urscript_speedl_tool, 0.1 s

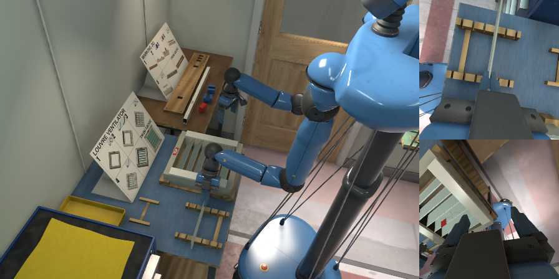R 154 1110 1296, 0 100 0, 62 0 78, 94. L 54 1226 867, -12 87 -48, -97 0 24, 3. Base. Camera 1292, 4 70 71, 100 -6 0

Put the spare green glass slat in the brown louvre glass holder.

speedl(in_tool([0.000, 0.000, 0.000, 0.00, 0.00, 0.00]), a=5) # right
rq_move(0) # right
speedl(in_tool([-0.001, 0.003, 0.007, 0.00, 0.00, 0.00]), a=5) # left
rq_move(254) # left
set_base([0.000, 0.000, 0.00])
